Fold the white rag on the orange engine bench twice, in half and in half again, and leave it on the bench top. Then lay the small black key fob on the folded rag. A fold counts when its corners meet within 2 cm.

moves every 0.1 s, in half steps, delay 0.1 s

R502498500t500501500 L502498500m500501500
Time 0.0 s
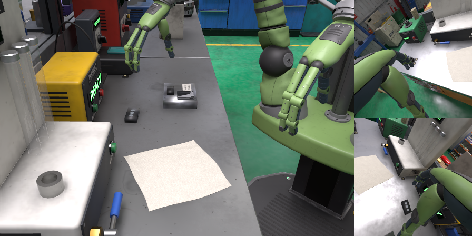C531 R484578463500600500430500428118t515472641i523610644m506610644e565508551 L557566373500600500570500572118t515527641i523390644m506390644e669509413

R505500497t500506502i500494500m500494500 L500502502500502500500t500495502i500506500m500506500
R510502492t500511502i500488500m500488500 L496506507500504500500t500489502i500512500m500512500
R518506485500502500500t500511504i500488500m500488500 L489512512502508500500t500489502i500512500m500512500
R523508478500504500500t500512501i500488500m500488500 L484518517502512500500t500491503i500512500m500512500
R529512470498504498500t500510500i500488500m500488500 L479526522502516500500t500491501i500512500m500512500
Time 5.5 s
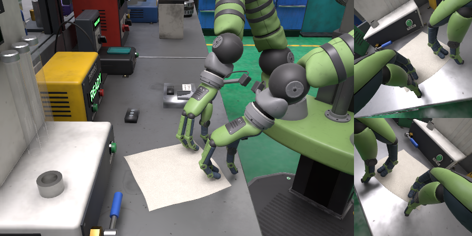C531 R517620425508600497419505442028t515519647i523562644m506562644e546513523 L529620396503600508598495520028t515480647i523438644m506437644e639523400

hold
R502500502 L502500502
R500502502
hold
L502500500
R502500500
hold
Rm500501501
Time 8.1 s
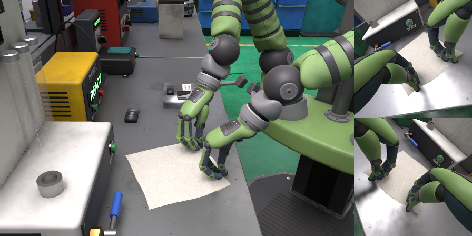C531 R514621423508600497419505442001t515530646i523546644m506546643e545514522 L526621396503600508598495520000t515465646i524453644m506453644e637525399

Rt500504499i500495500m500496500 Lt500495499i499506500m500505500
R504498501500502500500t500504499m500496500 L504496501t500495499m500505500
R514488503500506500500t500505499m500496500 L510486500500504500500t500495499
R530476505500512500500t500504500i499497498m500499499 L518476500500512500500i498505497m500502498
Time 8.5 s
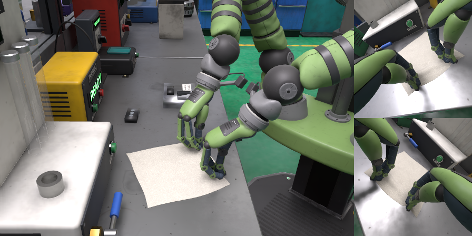C531 R514621423508600497418505442000t515532646i524543645m506544644e545514522 L527620396504600508598495520000t515463645i524456646m506456645e637524399

R550470507500522500500t500509500i498494497m500497498 L527470500500522500500t501490499i497508496m500504497
R568470507500532500500t501513499i497491496m500495497 L533470499500532500500t501486499i497511495m500505497
R582474508500542500500t501514499 L538474496500542500500t501486498i497510495
R585472506500544500500 L538472496500544500500t500497500i499502498m500500499
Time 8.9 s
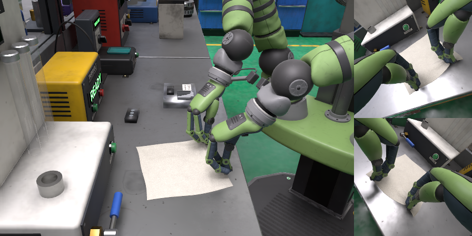C531 R522617424508600496412505453000t515533646i523541644m506544644e548512523 L530616395505600507600495507000t515463645i524457645m506456644e641525396

R554456504500538500500t501513499 L515456495500538498500t500499500i499499499
R514438503502526498500 L486438497501526496500t501497500i499500499
R465430500503516497500 L449430497501516496500t501490499i498505497m499503498
R437436498504506493500 L431436497501508494500t501494499i499504498m500502499
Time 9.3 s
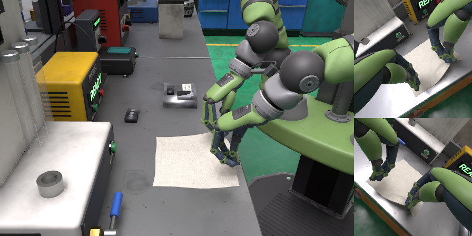C531 R528608425508600495404506472000t515533646i523541644m506544644e553510523 L531608394507600506599494487000t515463645i523455644m506455644e644529389

R431452497 L429452499499502494500t500496499i499503498m500502499
R441466497501500494500 L443466500t500498500i499502499
R464480498 L465482500t500499500i500502499m499501500
L484490500
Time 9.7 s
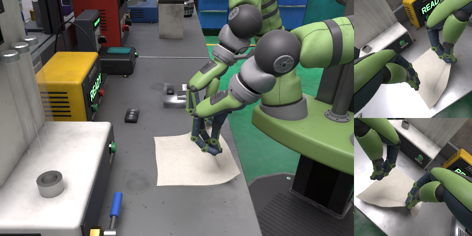C531 R519602424511599496404510473000t515533646i523541644m506544644e552511524 L521602394510599506599491486000t515463645i523454644m506454644e636532390

L496496501500500500500t500497499
hold
Lt500498499i499502499
Lt500500499i499502499
Lt500501500
Li499502499
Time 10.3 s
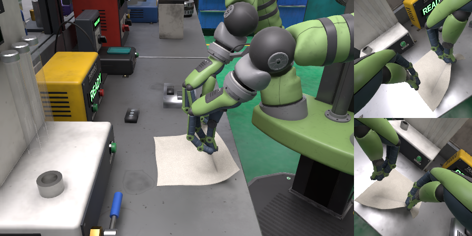C531 R518601424511599496404510473000t515533646i523541644m506544644e551511524 L520601394510599506599490486000t515463645i524454644m505454645e633533390

hold
Lt500498500
Li499503499
Lm500502499
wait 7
Lt500497499
hold
Lt500498499m501501499
Li500502499
Lt500500499
Li500502499
Lm499502499
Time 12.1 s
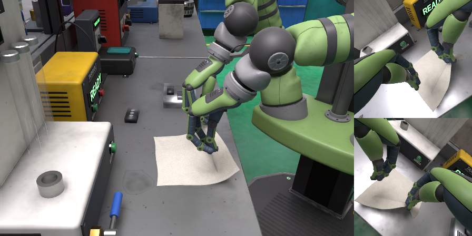C531 R518601424511599496404510473000t515533646i523541644m506544644e551511524 L520601394510599506599490486000t515462645i525454645m506454644e633533390

Li499502499
Lt500501499m499501499
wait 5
Lm501502499
hold
hold
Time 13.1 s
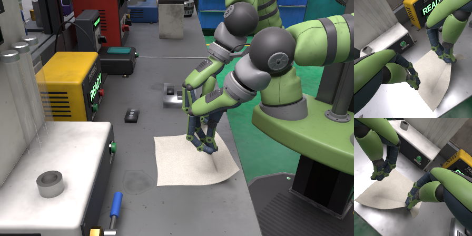C531 R518601424511599496404510473000t515533646i523541644m506544644e551511524 L520601394510599506599490486000t515461645i524453645m506453644e633533390

hold
Li500502499
hold
hold
Lm499502500
hold
Lt499502499
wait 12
Li499502500
Lm501502499
hold
Lt499503500m500501499
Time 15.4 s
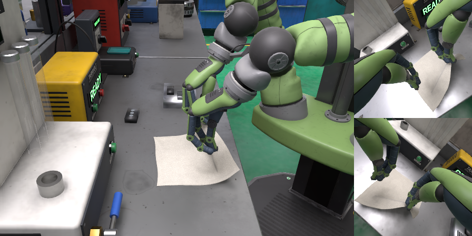C531 R518601424511599496404510473000t515533646i523541644m506544644e551511524 L520601394510599506599490486000t515461645i525453645m505454645e633533390

hold
Li499502499
Lt500499499i499502498m500502499
hold
Li499502499
hold
Lt500501499
hold
hold
Li499502499
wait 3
Lm500501499
hold
hold
Lm500502500
Lt499502499
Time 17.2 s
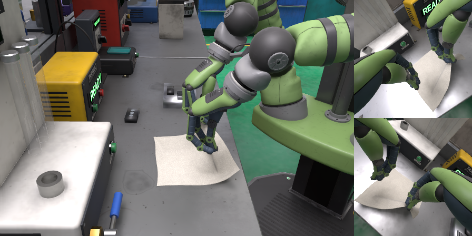C531 R518601424511599496404510473000t515533646i523541644m506544644e551511524 L520601394510599506599490486000t515461645i524453645m506454645e633533390

hold
Li500502499m500501499
hold
hold
hold
hold
hold
hold
hold
hold
hold
hold
hold
hold
hold
hold
hold
Li499502499
hold
hold
Lt500502499
hold
hold
hold
hold
hold
hold
hold
hold
hold
Lt499503499
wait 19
Lt500503499
hold
hold
hold
hold
hold
hold
hold
hold
hold
hold
hold
Lt499503499
hold
hold
hold
hold
hold
hold
hold
hold
hold
hold
hold
hold
hold
hold
Li500502500
hold
hold
Lt499504499
Li499501499
hold
hold
Li499502499
Lt499503498
hold
hold
Lt499505499
hold
Lm499501500
hold
hold
Lm500502499
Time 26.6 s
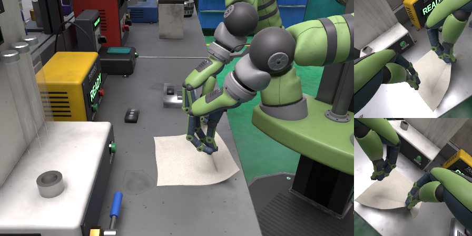C531 R518601424511599496404510473000t515533646i523541644m506544644e551511524 L520601394510599506599490486000t515460645i524453645m505453645e633533390

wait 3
Lt500503498
hold
hold
Lt499506499m501501500
R505502505 L506500501t499508499i500501500m500499500
R512508511500498502500 L513504505t499514500i501494500m500493500
R520518519 L525508508t499521500i501487500m500489500
R531530525499496504500 L534512512500498502500t499522499i500485499m501485499
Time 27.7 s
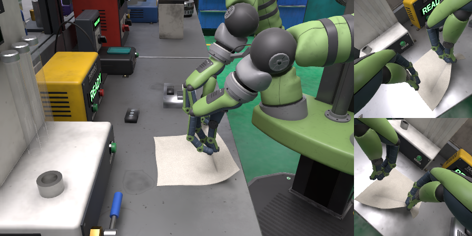C531 R519603425511599496404509473000t515533646i523541644m506544644e552510525 L521602394510599506598490486006t515468646i525447645m505447645e635532390

R539538529499496504500 L542516515499498504500t500516499i499490499e541484493
R543544530499496504500 L548520517501498504500t500509499e544482493
R544546524499498504500 L549522517501498504500i499499500m500499500e546482496
R543546518499498504500 L549522517t499504499i499500500e543480499
